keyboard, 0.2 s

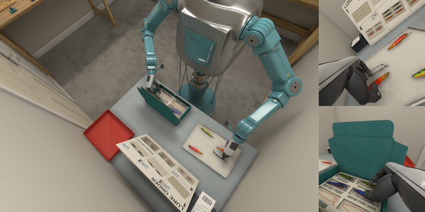R -112 930 501, 44 77 -46, -64 -8 -76, 8, tips 15 30 124, 16 64 126, 6 43 74. L 285 978 125, 0 100 1, 48 0 88, 13, tips 17 -27 106, 17 -67 107, 6 -44 74. Base. Camera 1005, -10 91 40, 99 11 0

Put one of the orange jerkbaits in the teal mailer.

L> a1 f18 e1
